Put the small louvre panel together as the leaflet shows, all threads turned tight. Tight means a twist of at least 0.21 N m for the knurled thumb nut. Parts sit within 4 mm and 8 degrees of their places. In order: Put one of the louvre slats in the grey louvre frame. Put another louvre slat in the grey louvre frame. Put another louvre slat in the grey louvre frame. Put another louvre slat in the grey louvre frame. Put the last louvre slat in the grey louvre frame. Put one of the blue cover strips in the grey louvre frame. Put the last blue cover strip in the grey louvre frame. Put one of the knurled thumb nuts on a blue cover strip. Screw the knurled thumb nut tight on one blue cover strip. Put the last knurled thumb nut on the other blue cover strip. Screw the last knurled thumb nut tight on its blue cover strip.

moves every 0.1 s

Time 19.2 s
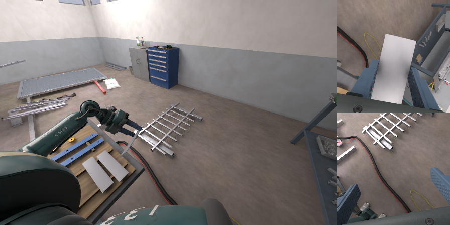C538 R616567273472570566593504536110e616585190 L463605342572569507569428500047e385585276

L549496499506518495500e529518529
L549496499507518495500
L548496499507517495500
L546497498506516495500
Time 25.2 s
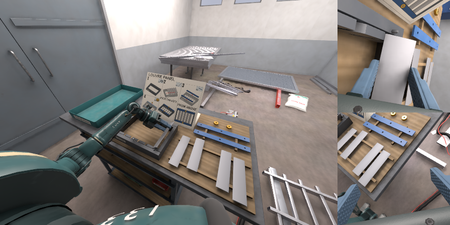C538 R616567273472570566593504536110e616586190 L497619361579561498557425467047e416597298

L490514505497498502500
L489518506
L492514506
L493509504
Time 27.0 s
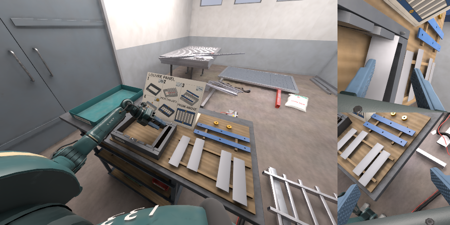C538 R616567273472570566593504536110e616586190 L489615363576564499561427470056e412595298

L531478473505500510500e501497504
L540491465505500512500
L543498464506500513500
L544503464506500513500
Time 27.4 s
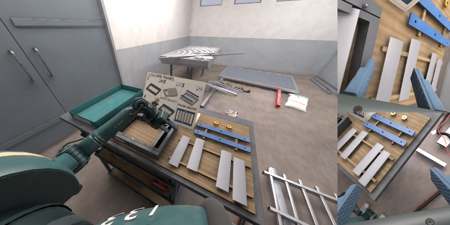C538 R616567273472570566593504536110e616586190 L505611348564577505573441464056e415594300

L543505464506500513500
L543505463506500513500
L542505463507500513500e543506510
L542505464507500513500e549506508
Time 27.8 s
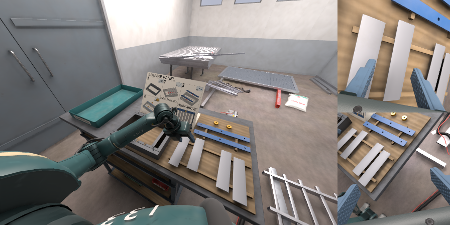C538 R616567273472570566593504536110e616585190 L523614333549586513582460460056e429596305

L542506464506500513500
L543505464506500513500
L542505463506500513500e555485512
L542504463506501513500e554473516
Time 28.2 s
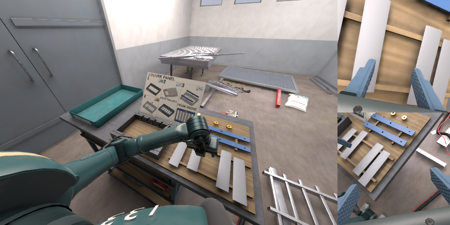C538 R616567273472570566593504536110e616586190 L541616318532593521588480457056e452595308

L542505464506501513500e557465514
L542505464506500513500e562462507
L539504466506500512500e561462499
L524502478504500508500e539475496
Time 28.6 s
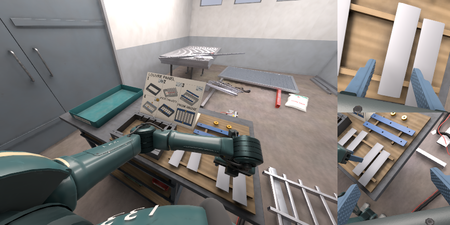C538 R616567273472570566593504536110e616586190 L557618304515595529590500456056e477580312

hold
hold
hold
L501500500
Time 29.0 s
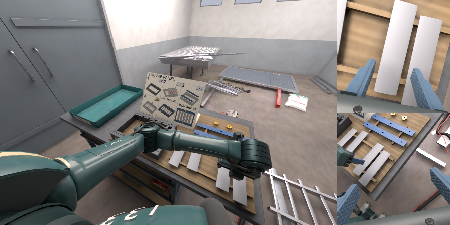C538 R616567273472570566593504536110e616586190 L558618303514595529590501456056e480577311

hold
L501507502
L501519506500501499500
L501526509
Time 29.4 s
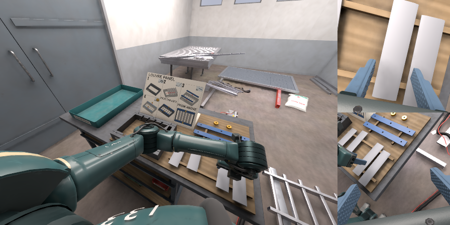C538 R616567273472570566593504536110e616586190 L558623305515595529589500455056e480578311

L501523508500501500500
L502517506
L502513504
L502509503
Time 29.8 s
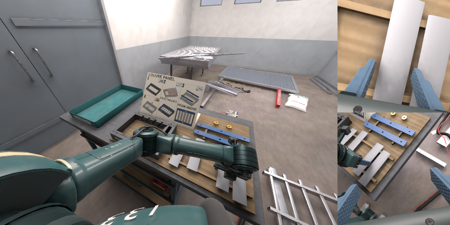C538 R616567273472570566593504536110e616586190 L559630307515595529589500455056e479581310

L501505501
L500502500500500500460
L500502500500500500460
L500502500500500500460
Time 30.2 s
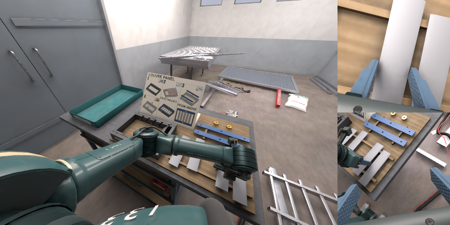C538 R616567273472570566593504536110e616586190 L559631307515595529589500455047e479581310

L500501500500500500460
L500501500500500500490
L500501500500500500490
L500501500500500500490
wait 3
L500493500
L499483501500500499500
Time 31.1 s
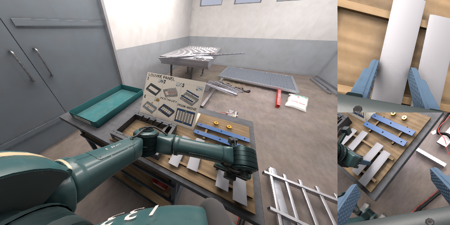C538 R616567273472570566593504536110e616586190 L559629307515595529589500454047e479581310

L491473505498500497500
L481470509497501495500
L469476516495501492500
L461485520494501489500
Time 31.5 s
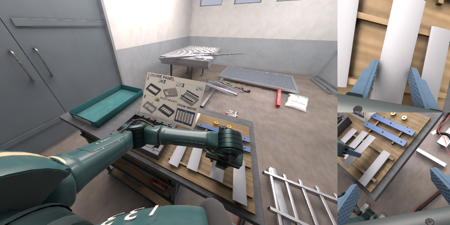C538 R616567273472570566593504536110e616586190 L550619312524594524588490454047e468579315

L456491522493501488500
L455491522493501488500
L455491522492501488500
L455491522492501488500
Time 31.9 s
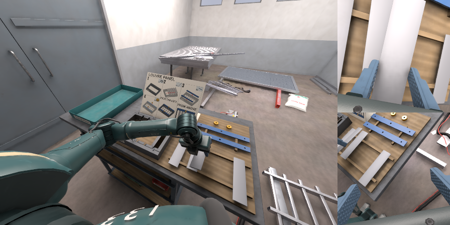C538 R616567273471570566593504536110e616586190 L531615321541590513584469455047e439581318

L455491522493501488500
L455491522493501488500
L455491522493502488500
L455490522493502488500
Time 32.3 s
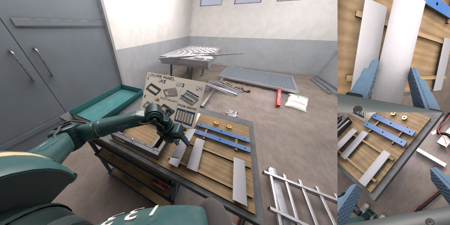C538 R616567273471570566593504536110e616586190 L513611330556583503576451457047e413578311

L455490522493501488500
L455490522493501488500
L454490522493501488500
L455489522493501488500
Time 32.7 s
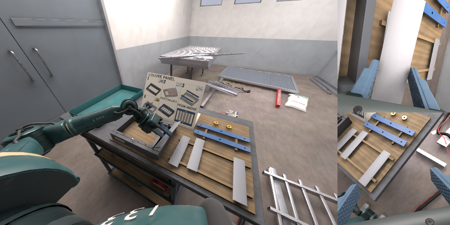C538 R616567273472570566593504536110e616586190 L494606339569572495565434462047e395573301

L455489522493501487500
L458490520493502488500
L473493512496501492500
L491497504
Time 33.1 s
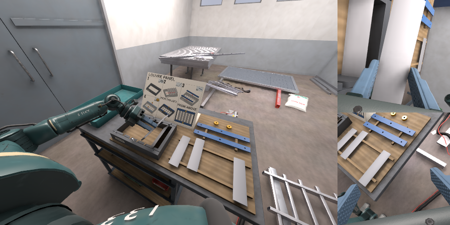C538 R616567273472570566593504536110e616586190 L479603346578561489555423467047e388569295

L500500500
hold
L501503501
L503518507501499499500
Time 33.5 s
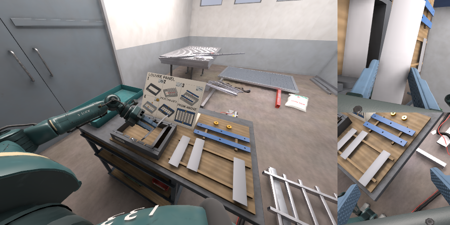C538 R616567273472570566593504536110e616586190 L480604346578561489555423466047e388569295

L505533514503497498500
L503538517504497498500
L498533515504498498500
L495520508
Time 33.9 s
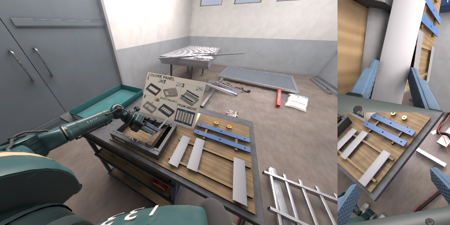C538 R616567273472570566593504536110e616586190 L480618352581559494553423465047e392576295

L495510501
L496502498500499501500
L496502496499498501500
L496504498497497501500
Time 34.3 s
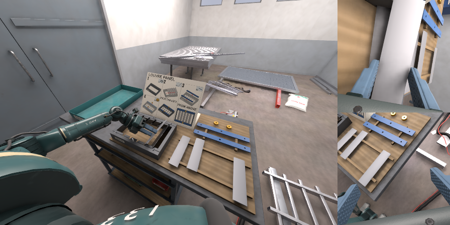C538 R616567273472570566593504536110e616586190 L478620352580560496555424466047e391576294

L494507500495496502500
L492511502495497502500
L490514504
L490515505499500501500
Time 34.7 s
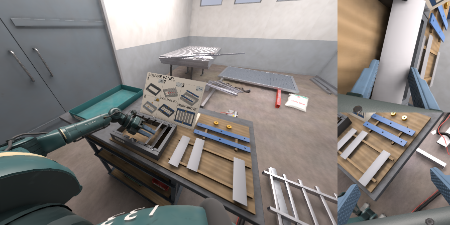C538 R616567273472570566593504536110e616586190 L475624354579561496557423472047e391577294

L491514505
L494510504
L497506502499500500510
L500502500499500500504
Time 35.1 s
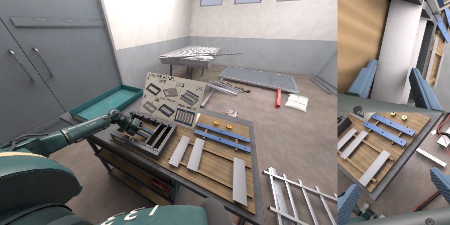C538 R616567273472570566593504536110e616586190 L473627355579561496558423472054e392578294

L500501500
hold
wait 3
L494495500
L488488500500500500511
